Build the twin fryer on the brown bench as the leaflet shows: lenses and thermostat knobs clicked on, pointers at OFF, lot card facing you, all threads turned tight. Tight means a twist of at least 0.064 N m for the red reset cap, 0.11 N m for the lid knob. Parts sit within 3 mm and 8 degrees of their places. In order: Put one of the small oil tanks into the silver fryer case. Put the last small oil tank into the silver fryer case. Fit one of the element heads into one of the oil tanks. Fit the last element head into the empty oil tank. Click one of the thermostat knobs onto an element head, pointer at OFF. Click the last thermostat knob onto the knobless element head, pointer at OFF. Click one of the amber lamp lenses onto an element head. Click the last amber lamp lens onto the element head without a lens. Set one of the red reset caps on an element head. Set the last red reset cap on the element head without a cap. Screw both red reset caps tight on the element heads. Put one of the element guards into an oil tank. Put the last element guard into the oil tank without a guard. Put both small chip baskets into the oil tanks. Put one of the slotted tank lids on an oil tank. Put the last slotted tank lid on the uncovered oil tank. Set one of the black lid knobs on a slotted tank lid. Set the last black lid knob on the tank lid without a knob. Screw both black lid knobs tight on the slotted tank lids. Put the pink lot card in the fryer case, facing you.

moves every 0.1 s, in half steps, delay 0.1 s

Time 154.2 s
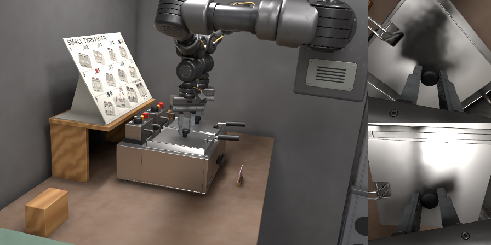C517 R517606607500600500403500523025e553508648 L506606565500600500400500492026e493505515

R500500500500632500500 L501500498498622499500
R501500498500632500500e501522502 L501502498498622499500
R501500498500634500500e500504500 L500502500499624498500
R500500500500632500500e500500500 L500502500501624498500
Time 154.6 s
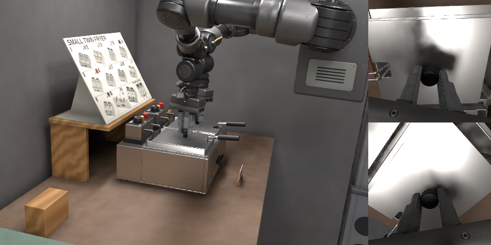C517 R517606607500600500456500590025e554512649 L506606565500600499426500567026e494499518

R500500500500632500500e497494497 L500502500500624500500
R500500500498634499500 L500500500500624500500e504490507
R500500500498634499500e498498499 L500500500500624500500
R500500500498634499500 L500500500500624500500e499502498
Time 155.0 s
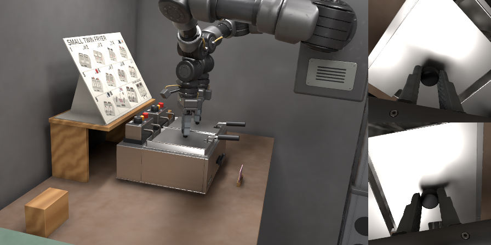C517 R517606607500600499542501591025e554512649 L506606565500600500499500600026e496496519

R500500500500634500500e501498498 L500500500500624500500e502498501
R501500498500634500500e500500500 L501502498498624499500e497508497
R500500500500632500500e497500497 L501502498498622499500
R501500498498632499500e498500499 L501502498500622500500e499502498
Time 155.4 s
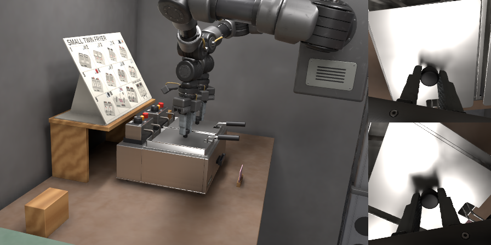C517 R517606607500600500597500525025e554512649 L506606565500600499573501568026e496496520

R501500498498634499500e498500499 L501502498500624500500
R500500500498632499500e497498497 L499502498501624498500e497508495
R500500500499632498500 L499502498498624499500
R498500499499632498500e497498497 L499502498498622499500e497508497
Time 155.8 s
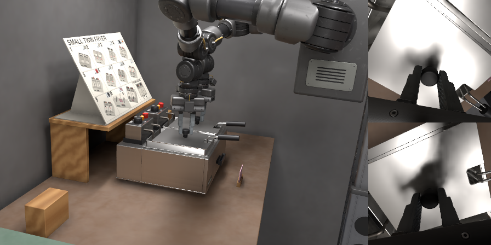C517 R517606607500600500581500441025e554512649 L506606565500600500600500492026e496496519

R501502498499634498500 L500502500498624499500
R500500500500630500500e499494498 L500502500501622498500e497508495
R501500498500618500500e500500500 L500502500501624498500
R500500500500600500500 L500502500501622498500e497502495
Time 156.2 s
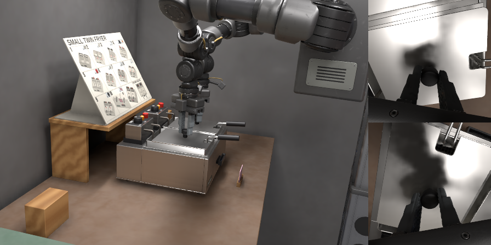C517 R517606607500600500508500400025e553512649 L506606565500600500562500422026e496496520

R500500500498562499500 L500502500498610499500
L500502500498590499500
R500500500500504500500 L500502500500556500500
L500500500500526500500
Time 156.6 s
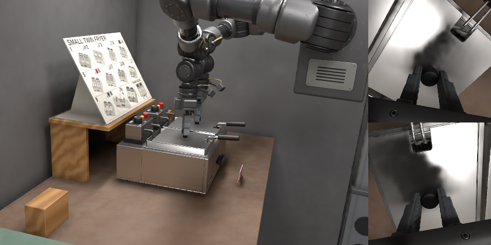C517 R517606607500600500481499402025e554514649 L506606565500600500506500400026e497494521

R498500499500500500500
hold
hold
R500500500500500500510 L500500500500500500510
R500500500500500500507 L500500500500500500507
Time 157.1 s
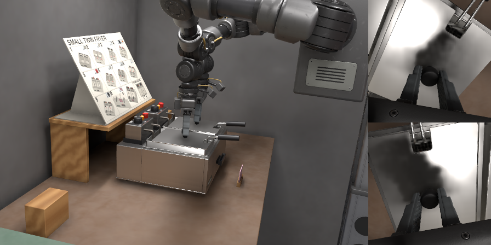C517 R517606607500600500481500402025e554514649 L506606565500600499503499400026e497494521

hold
hold
L500500500500498500500
R500500500500474500500 L500500500500472500500
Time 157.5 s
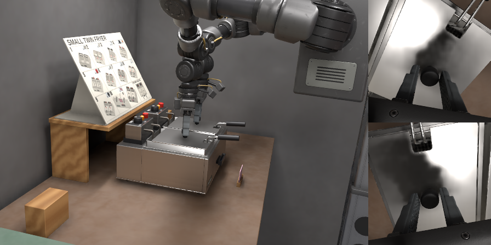C517 R517606607500600500481500402032e554514649 L506606565500600499503499400033e497494521

R500500500500440500500 L500500500500440500500
R501500498500406500500e497476495 L500500500500406500500
R501500498500386500500 L498500499500386500500
R501500498500376500500 L500500500500376500500
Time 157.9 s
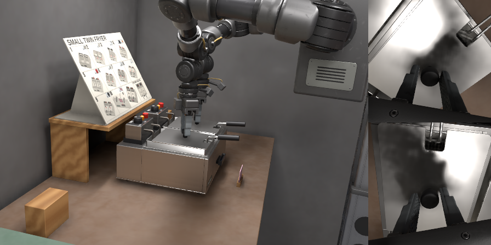C517 R517606607500600499524499403032e553510648 L506606565500600499545499411033e495498519

R500500500499372502500e492468491 L500500500499372502500
R500500500500370500500 L502500499499372502500
R500498500502370501500 L502500501501372502500
R500500500500372500500 L500502500502372501500
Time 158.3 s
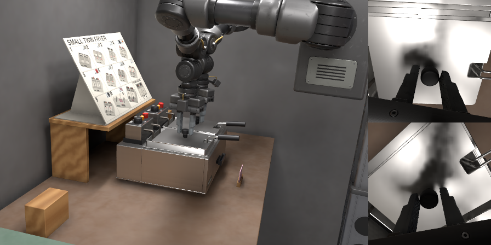C517 R517606607500600500589500454032e551505646 L506606565500600499597500475033e493504516

R500498500499372502500 L498500499502370501500
R500500500500372500500e494468486 L500500500500370500500
R502500501500372500500 L500500500499372502500
R500498500500370500500 L502500501500372500500e498522493
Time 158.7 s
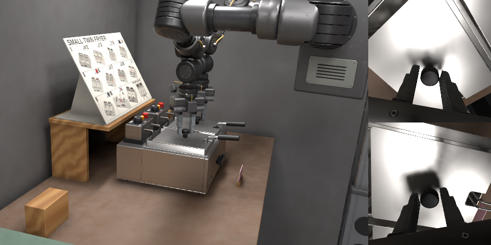C517 R517606607500600500596500527032e551501644 L505606565500600500588500548033e492508513

R500496500499372502500e497488495 L500498500500372500500e496504499
R501500498500372500500e500500500 L500500500500372500500e500500500
R502502501500372500500 L502500499500372500500e499504502
R499500502500372500500e501504502 L502498501500372500500e501498498
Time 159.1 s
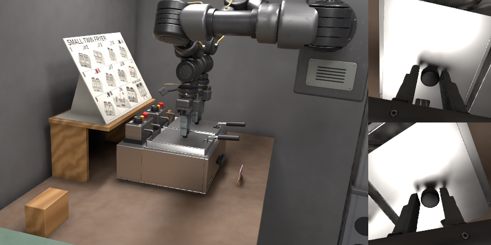C517 R517606607500600500532500595032e550497642 L506606565500600500510500600033e492511512

R500498500499372502500 L500500500500374500500
R501500498500372500500e501508504 L498500499500372500500e499496504
R500498500502372501500 L500500500500372500500
R500500500500372500500e501506502 L501498498500372500500e501492504
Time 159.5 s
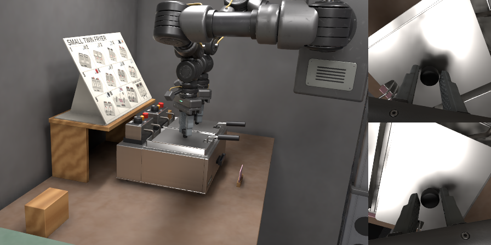C517 R517606607500600500450500586032e550497642 L505606565500600500432500573033e492511512

R500500500500372500500 L502500499500372500500
R500502500500372500500e501506504 L500498500500372500500e499500498
R500500500500372500500e500500500 L500500500500372500500e501498504
R500500500500384500500e502508507 L498500499500384500500
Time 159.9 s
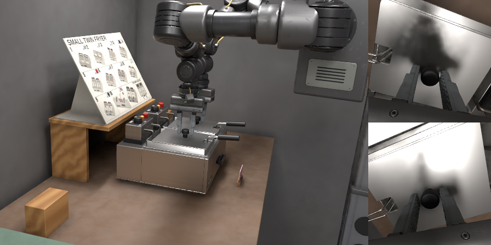C517 R517606607500600500402500519032e550498642 L506606565500600500400500496033e492512512

R500500500500398500500 L500500500500398500500
R500500500500434500500 L502500499500434500500
R500500500500468500500 L502500499500468500500
R500498500
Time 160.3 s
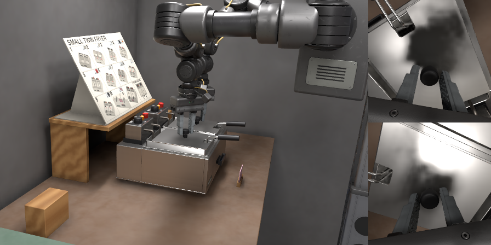C517 R517606607500600500408500461032e550497642 L506606565500600500419500441033e492513511

hold
hold
R500500500500502500490 L500500500500502500490
hold
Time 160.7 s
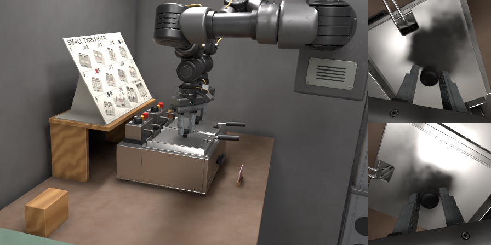C517 R517606607500600500409500460032e550497642 L506606565500600500420500440033e492513511

R501500498500500500500
hold
R501500498500512500500 L500500500500512500500
R500500500500544500496 L500500500500542500496
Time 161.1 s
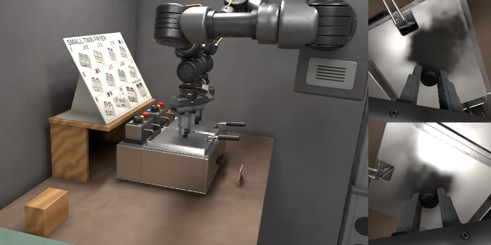C517 R517606607500600500408500460026e550497642 L506606565500600500419500441026e492513511

R500500500500578500500 L500500500500578500500
R500500500500606500500 L500500500500606500500e502474509
R500500500500620500500 L500500500500620500500
R500500500500626500500 L500500500500626500500
